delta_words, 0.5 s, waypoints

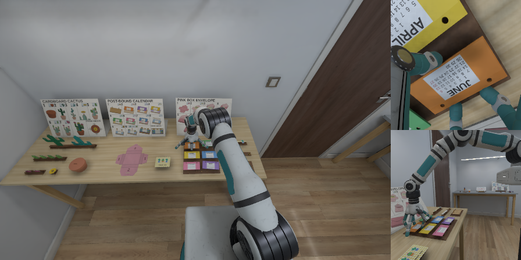R -26 914 650, 0 100 0, -3 0 100, 63, tips 0 -39 147, 113 -37 129, 24 33 147, -23 32 147, -113 -37 129. Base. Camera 935, 0 75 66, 100 0 0

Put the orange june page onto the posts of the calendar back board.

R up 9 close 17t500509497i490503509m497495498r504494498l510503509 B500500500
